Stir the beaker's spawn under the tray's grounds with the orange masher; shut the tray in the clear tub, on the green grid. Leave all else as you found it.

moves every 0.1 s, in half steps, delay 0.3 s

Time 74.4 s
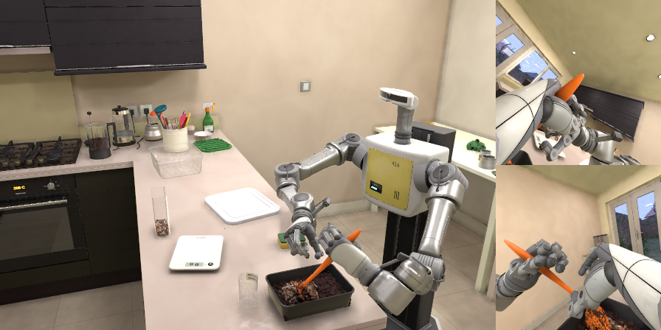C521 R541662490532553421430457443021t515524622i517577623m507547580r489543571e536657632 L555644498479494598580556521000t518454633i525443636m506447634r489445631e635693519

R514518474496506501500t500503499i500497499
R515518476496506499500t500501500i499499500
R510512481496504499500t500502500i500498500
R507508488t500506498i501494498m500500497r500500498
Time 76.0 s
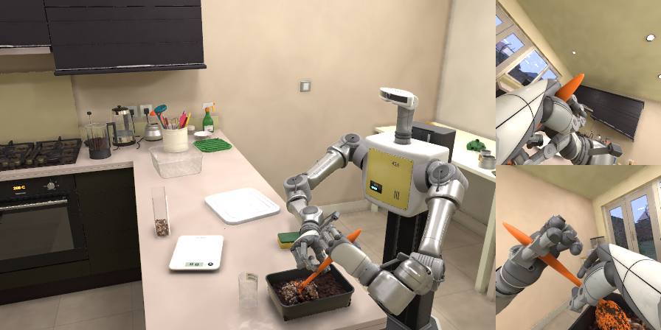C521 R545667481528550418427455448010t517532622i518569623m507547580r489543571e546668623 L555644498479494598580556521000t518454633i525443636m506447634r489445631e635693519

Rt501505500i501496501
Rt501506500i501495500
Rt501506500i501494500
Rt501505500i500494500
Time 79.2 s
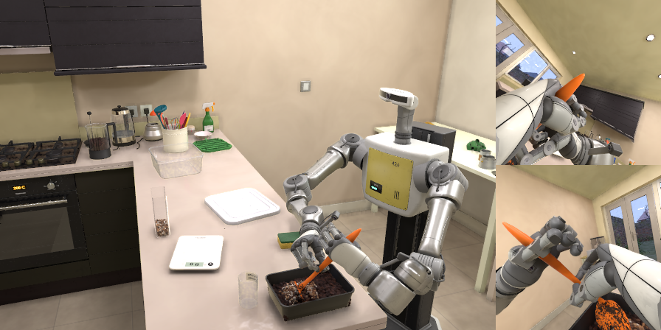C521 R545667481528550418427455448000t518539622i519562624m507548569r489546560e546667623 L555644498479494598580556521000t518454633i525443636m506447634r489445631e635693519

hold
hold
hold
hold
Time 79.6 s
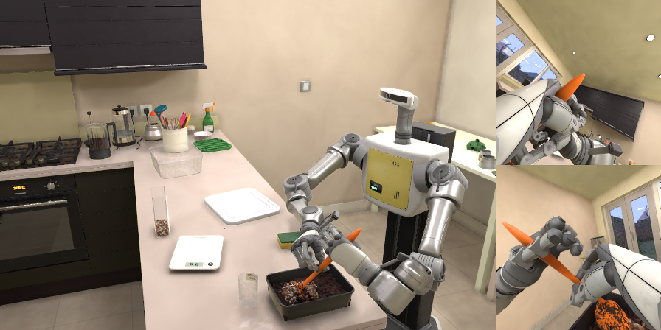C521 R545667481528550418427455448000t518539622i519562624m507548569r489546560e546667623 L555644498479494598580556521000t518454633i525443636m506447634r489445631e635693519

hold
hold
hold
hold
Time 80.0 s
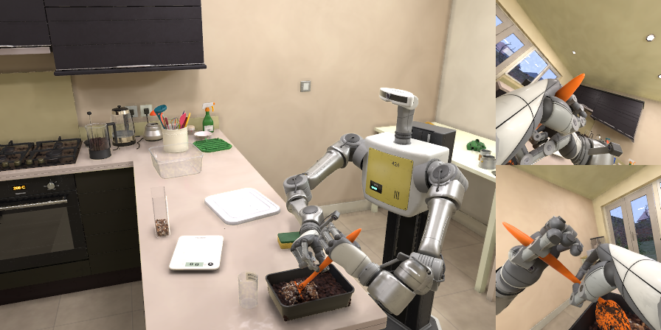C521 R545667481528550418427455448000t518539622i519562624m507548569r489546560e546667623 L555644498479494598580556521000t518454633i525443636m506447634r489445631e635693519

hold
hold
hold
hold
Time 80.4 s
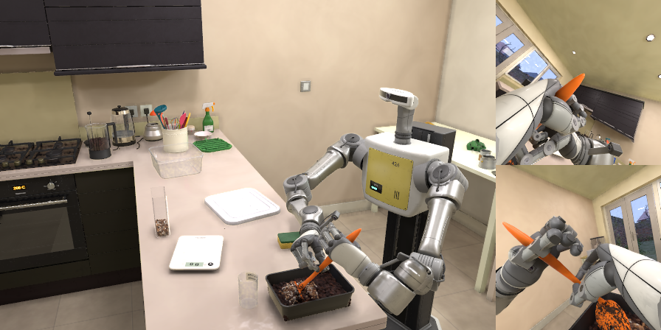C521 R545667481528550418427455448000t518539622i519562624m507548569r489546560e546667623 L555644498479494598580556521000t518454633i525443636m506447634r489445631e635693519

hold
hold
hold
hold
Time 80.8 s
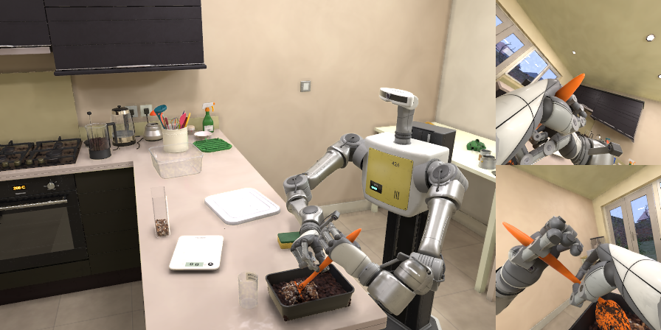C521 R545667481528550418427455448000t518539622i519562624m507548569r489546560e546667623 L555644498479494598580556521000t518454633i525443636m506447634r489445631e635693519

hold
L502498501t500500501i500501499m500497500r500498501
L502498500502500501500t499509501i500493500m500490501r500490501
L503500495506498501500t497517501i500487500m500482502r500489500
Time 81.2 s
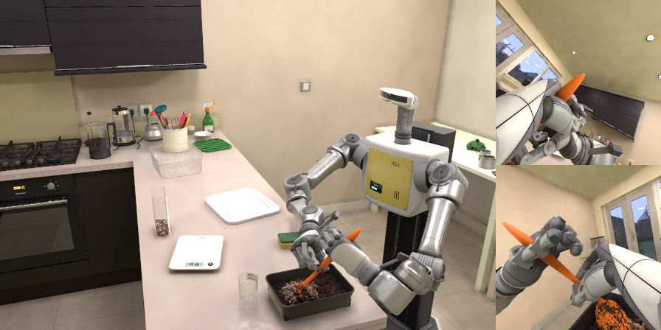C521 R545667481528550418427455448000t518539622i519562624m507548569r489546560e546667623 L555644498479494598580556521000t518454633i525443636m506447634r489445631e635693519

L503502493508498500500t497517500i500484500m500485500r500485500
L504504489508498500500m500489500
L504502489509498502500r500492500
L504502489509498502500t500501500
